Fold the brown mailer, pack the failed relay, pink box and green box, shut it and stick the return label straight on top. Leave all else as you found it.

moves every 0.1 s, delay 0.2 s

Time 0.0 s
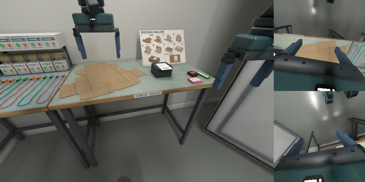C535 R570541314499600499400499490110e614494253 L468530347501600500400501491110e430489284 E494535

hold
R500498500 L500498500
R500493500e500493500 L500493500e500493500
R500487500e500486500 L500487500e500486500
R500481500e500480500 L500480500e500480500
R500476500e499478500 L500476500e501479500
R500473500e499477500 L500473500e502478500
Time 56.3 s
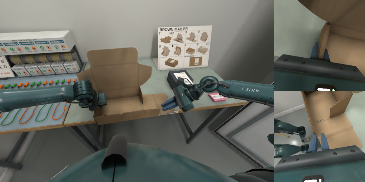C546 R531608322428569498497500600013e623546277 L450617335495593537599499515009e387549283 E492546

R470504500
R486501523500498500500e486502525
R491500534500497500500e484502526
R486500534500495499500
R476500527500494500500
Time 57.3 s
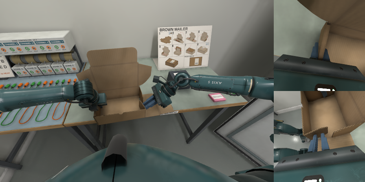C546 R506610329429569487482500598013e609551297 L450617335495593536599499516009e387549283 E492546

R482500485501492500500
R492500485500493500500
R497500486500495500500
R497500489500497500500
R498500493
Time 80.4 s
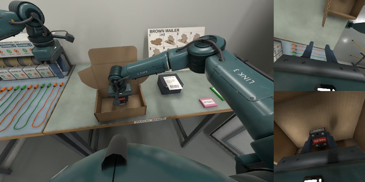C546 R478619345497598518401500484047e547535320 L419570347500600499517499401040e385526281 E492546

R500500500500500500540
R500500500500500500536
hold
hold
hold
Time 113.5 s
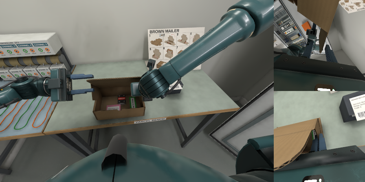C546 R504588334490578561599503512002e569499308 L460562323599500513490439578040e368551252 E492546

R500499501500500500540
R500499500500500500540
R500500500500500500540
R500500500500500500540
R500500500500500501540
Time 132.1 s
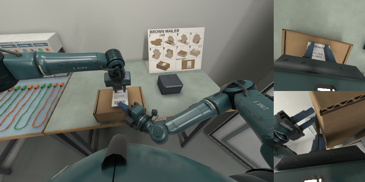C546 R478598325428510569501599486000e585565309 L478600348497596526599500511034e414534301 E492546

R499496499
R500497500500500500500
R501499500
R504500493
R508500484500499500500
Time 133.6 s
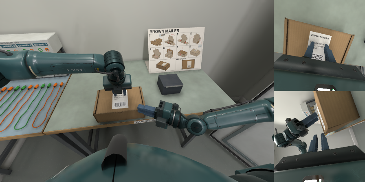C546 R503593315408510538506599488012e616550289 L479598338497597526599500511034e411532299 E491546

R542488497499494501500 L500503498
R540489497500494501500 L501497496499500500500
R538488496500495501500 L501490494
R529491497500496500500 L502488488
R514497497 L503493477
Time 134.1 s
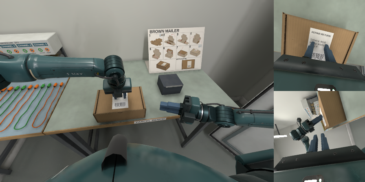C546 R525587314405510529507599489012e629541264 L480599336497597526599500511034e411533299 E492546

R503500499 L503504476e498497499
L502515484
L501516492
hold
hold
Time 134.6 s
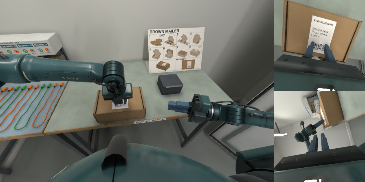C546 R531586313404511527508599489012e631542254 L481600327497597526599500511033e410532299 E492546

R499500500500499500540 L499501499499500500540
R499500500500499500540 L493484499499500500540
R500500500500500500540 L486466498500500500540
R500500500500500500540 L470464496500500500533
R500500500500500500540 L456476493
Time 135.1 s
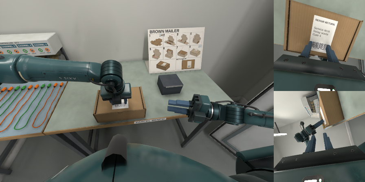C546 R530586313404511526508599489031e631542255 L479596327497597526599500511051e408532298 E492546

R499500500500500500536 L448485492
L448487491
L448487491e460494460
L447487491
L447488492
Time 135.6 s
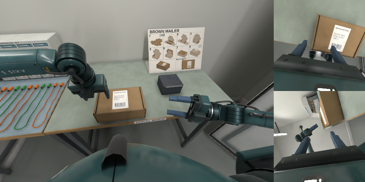C546 R530586313404511526508599489076e631542255 L455585323498597526599499511080e389527284 E492546

L451489492
L469492495
L488497498
R501500501
hold
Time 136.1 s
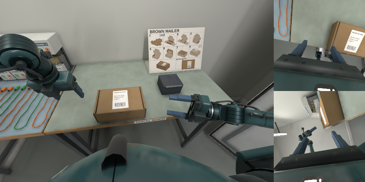C546 R531586313404511526508599489080e631542255 L434579320498596526599499511080e373527264 E492546

hold
hold
hold
hold
hold
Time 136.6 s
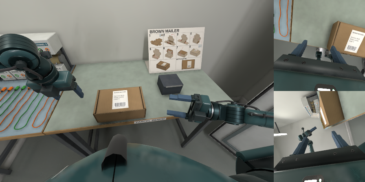C546 R531586313404511526508599489080e631542255 L433579320497597526599500511080e373527264 E492546

hold
hold
hold
hold
hold
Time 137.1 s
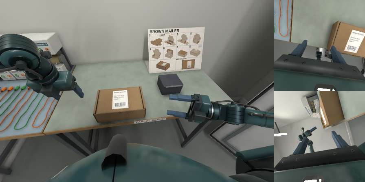C546 R531586313404511526508599489080e631542255 L433579320497597526599500511080e373527264 E492546

done
